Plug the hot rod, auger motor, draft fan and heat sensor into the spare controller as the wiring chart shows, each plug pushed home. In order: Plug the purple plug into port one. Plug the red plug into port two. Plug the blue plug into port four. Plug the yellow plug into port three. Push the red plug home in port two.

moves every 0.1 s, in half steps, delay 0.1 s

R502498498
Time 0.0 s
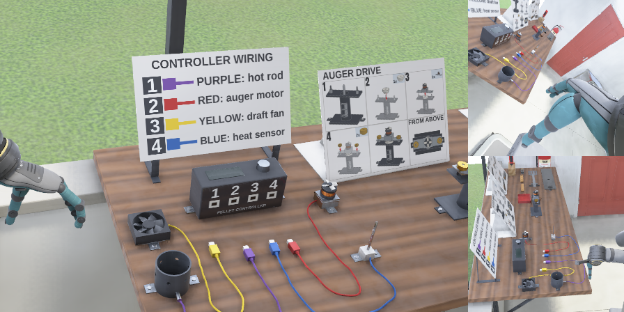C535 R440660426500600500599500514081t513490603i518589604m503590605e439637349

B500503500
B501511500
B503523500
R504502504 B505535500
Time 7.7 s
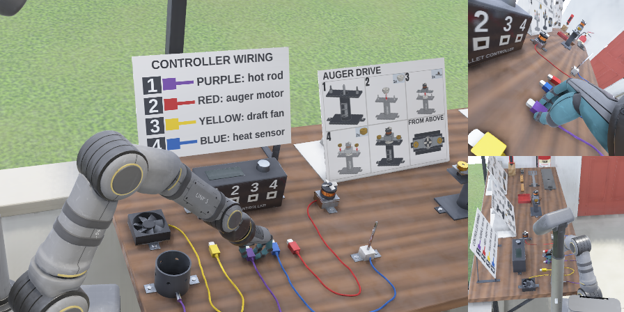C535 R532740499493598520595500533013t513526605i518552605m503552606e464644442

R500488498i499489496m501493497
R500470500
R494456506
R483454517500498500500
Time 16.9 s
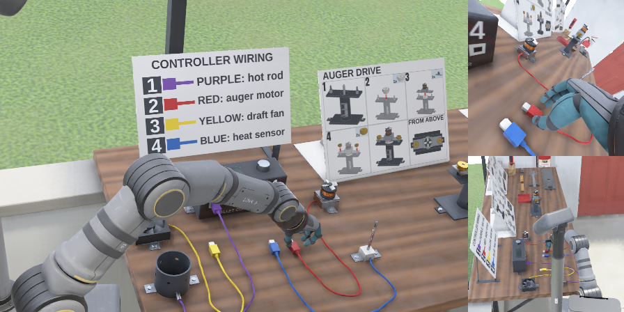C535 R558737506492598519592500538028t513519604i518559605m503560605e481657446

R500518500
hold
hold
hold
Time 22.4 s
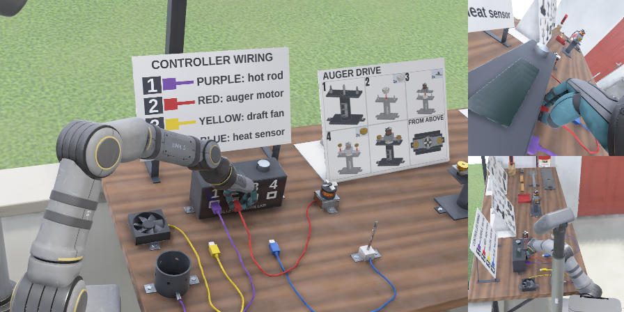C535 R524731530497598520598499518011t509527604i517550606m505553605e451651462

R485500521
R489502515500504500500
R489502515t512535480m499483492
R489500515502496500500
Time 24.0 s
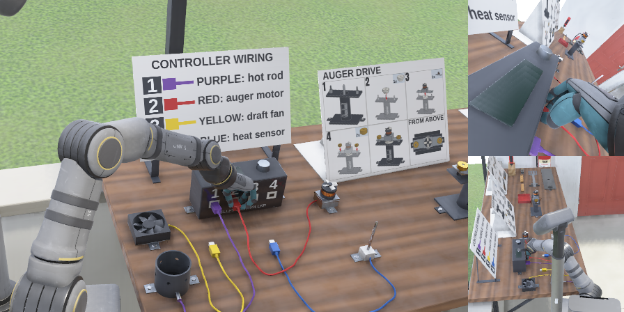C535 R523731531496598520597499523012t511527604i517550606m501552605e452651461

hold
hold
R500498498500500500500
hold
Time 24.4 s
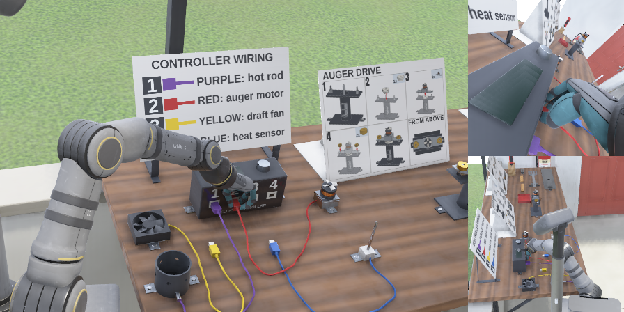C535 R523731530496598519597499523012t512526604i517550606m501551605e452651461

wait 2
Rt510537480i499475487m503487493
R502498500t505519493i500487495m502494497
R500498502502502502500t499500500i499500500m499500500
R500498504t500499500i499501500m499501500
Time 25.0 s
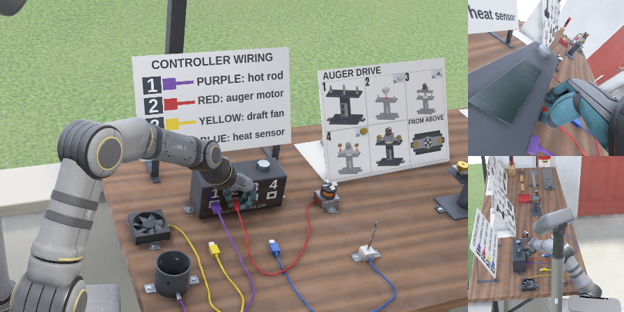C535 R523731530496598520597499523013t512525604i518550606m502551605e452651461

Rt501499500i499502500m499502500
Rt501499500i500502500m500502500
Rt501498500i500503500m500503500
Rt501493500i501508500m501507500
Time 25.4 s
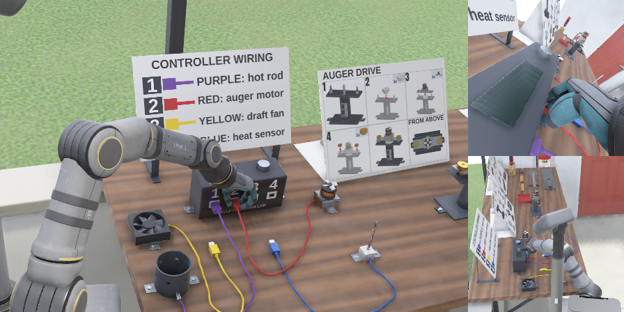C535 R523731531496598520597500522018t512523605i517553606m501554605e452651461

Rt501495500m502506500
Ri501504500
Ri500501499
Rt500501500m501500500
hold
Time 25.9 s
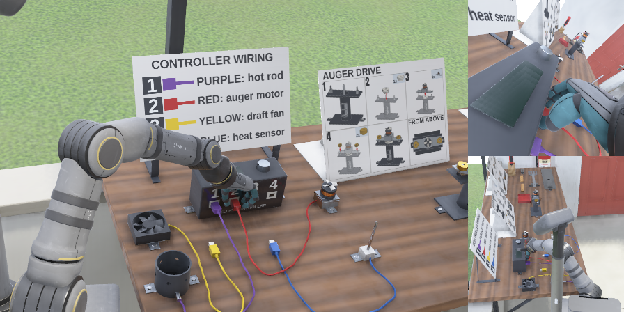C535 R523731531496598520598500522028t513519605i517560605m503560605e452651461

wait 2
R502492496
R502484492
R509474485
R515466477
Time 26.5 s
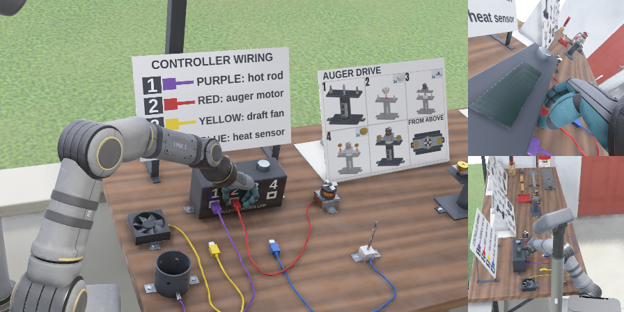C535 R523729530496598520598500522028t513519605i517560605m503560605e452650460

R528472464
R543484449
R562500430
R577508416500498500500
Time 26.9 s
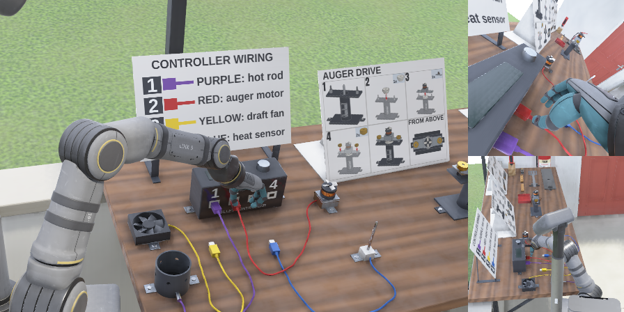C535 R528725524496598520598500522028t513519605i517560605m503560605e454648456

R580518411
R579524413
R567528426
R552528443
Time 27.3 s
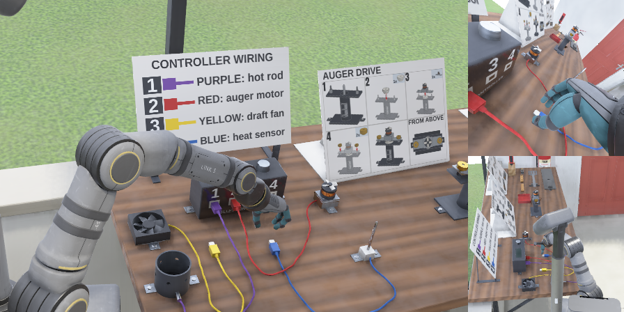C535 R543729508495598520597500523028t513519605i517560605m503560605e463647449

R532520466
R515510483
hold
R500500496
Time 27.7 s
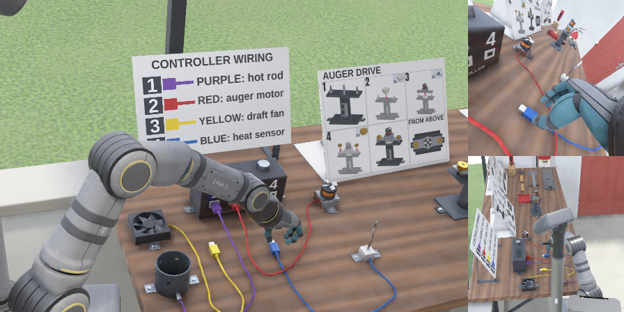C535 R547732503495598520597500523028t513519605i517560605m503560605e467648448

hold
hold
R500512504
R500524508
R500532508502498500500
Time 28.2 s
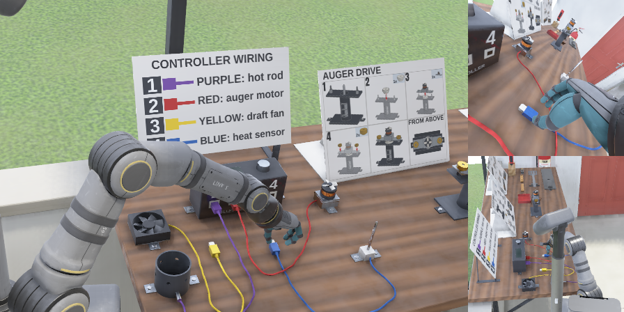C535 R547734504495598520597500523028t513519605i517560605m503560605e467649449

R500532504
R500530500
R500526500500500500500
R500518500
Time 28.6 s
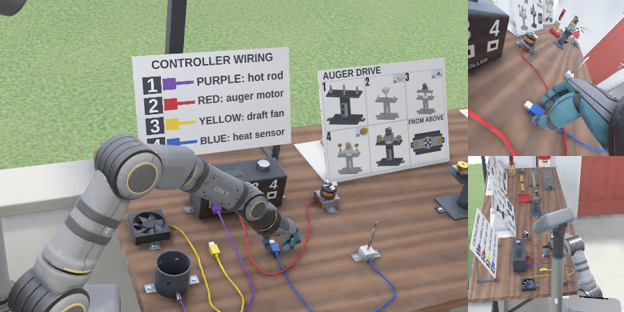C535 R546739505495598521597500524028t513519605i517560605m503560605e469650450

hold
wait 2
Rt500503500i500498500m500497500
Rt500505500i500496500m500495500
Rt500505500m500495500
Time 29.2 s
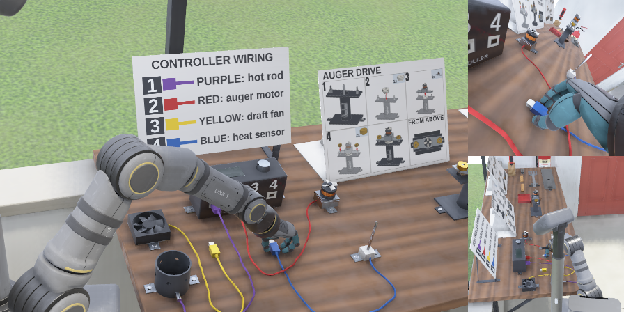C535 R546740505495598520597500524027t513520605i517559605m503559605e469651451

Rt500505500i500496500m500495500
Rt500504500i500496500m500495500
Rt500505500i500496500m500495500
Rt499500500i500496501m500499500
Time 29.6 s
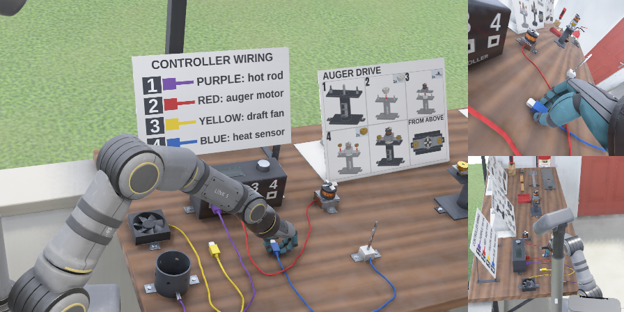C535 R546740505495598520597500524016t513525605i517554605m503553606e469651451

Rt500504499i500499500m500498499
Rt501511497i500496498m500496498
Rt502517494i500492496m500494497
R502496498t501517494i500491497
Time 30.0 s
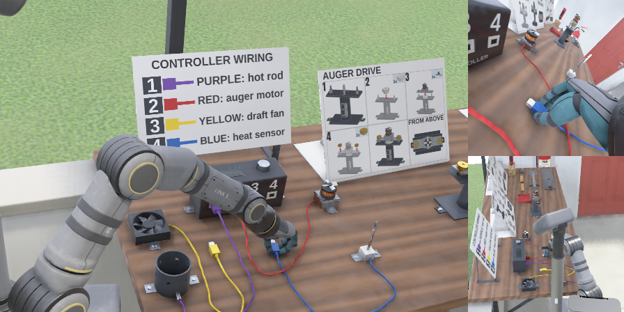C535 R546740505495598520597500524014t513526605i517553605m503552605e469651451

R502480500500498500500i500490497m501493497
R502462502500496500500
R503452516500494500500
R506456534500494500500
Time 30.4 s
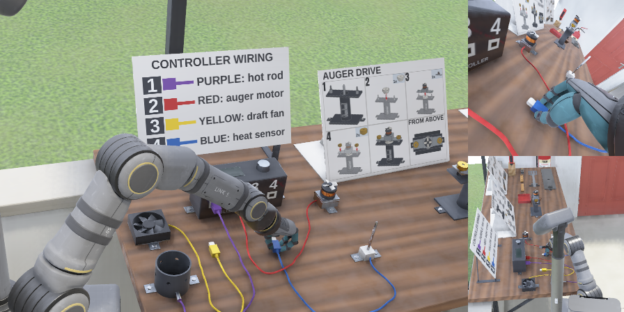C535 R547737505495598520597500525013t513527604i518553605m504552605e469650449

R514468563500492500500
R517480589500490500500
R518490603500488500500
R512492603502488500500
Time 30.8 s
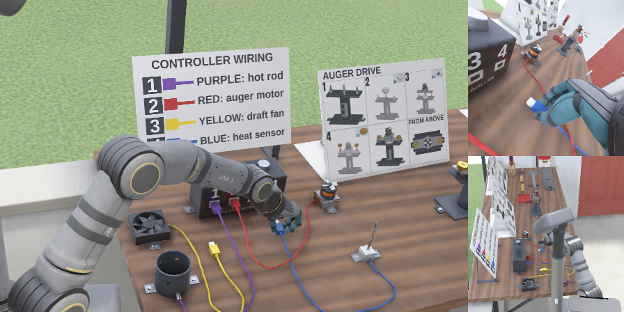C535 R549732514494598520596500529013t513527604i518553605m504552605e470653452

R505494584
R496496562
R494498536
hold
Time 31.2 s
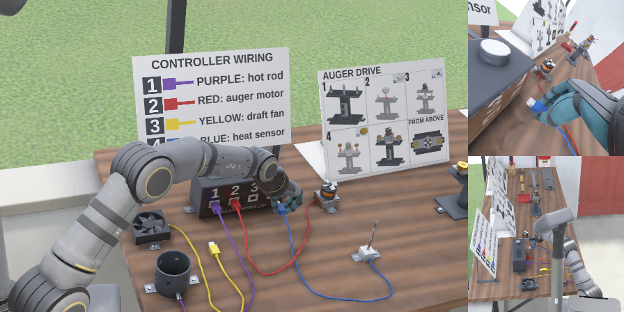C535 R550731531493598520594500534013t513527604i518553605m504552605e474661461

hold
hold
R498500504500498500500
R495502510500496500500
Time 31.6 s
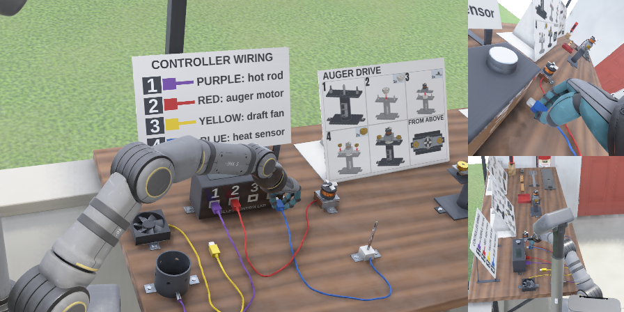C535 R549731532493598520594500534013t513527604i518553605m504552605e474661461

R495502512
R495500510
R495498510
R495498510
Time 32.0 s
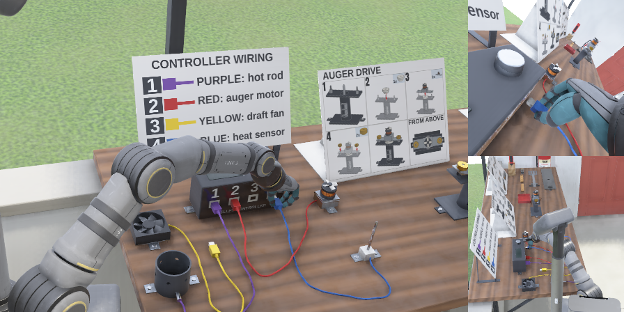C535 R548731535493598520593500536013t513527604i518553605m504552605e474662462

R495498512
R495498510
hold
R498500504
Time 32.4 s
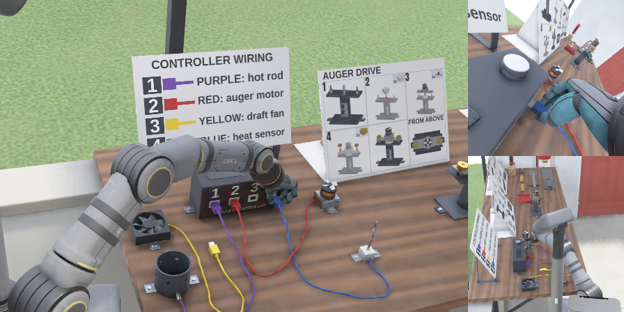C535 R548731536493598520593500535013t513527604i518552605m504552605e473663463

hold
Rt503516495m500493498
hold
hold
